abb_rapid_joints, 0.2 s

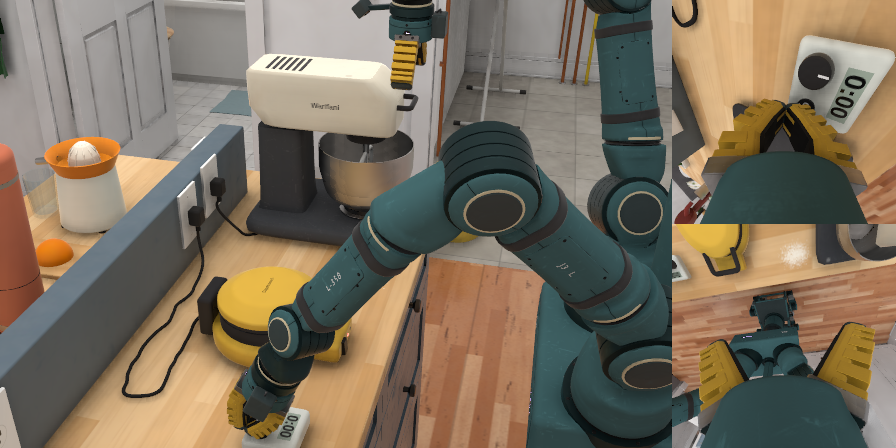R joints -12 6 12 89 -19 93 24, 438 -157 430, 0 0 -100, 0 -100 0, 87. L joints 11 30 -4 115 -58 12 -53, 570 292 58, 42 0 -91, -91 0 -42, 0. Torso joints 143. Camera 229 1070 854, 23 -84 -49, -97 -26 0
T_ROB_R: MoveAbsJ [-12.1,5.5,11.8,89.5,-19.4,93.4,24.1], vmax, fine, tool0;
T_ROB_R: g_MoveTo 87.0;
T_ROB_L: MoveAbsJ [10.6,29.6,-3.7,114.7,-58.2,11.8,-52.8], vmax, fine, tool0;
T_ROB_L: g_MoveTo 0.0;
Set_torso [142.5];

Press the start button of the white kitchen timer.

T_ROB_L: MoveAbsJ [13.8,25.0,1.6,116.1,-54.3,15.8,-57.1], vmax, fine, tool0;
T_ROB_L: g_MoveTo 19.0;
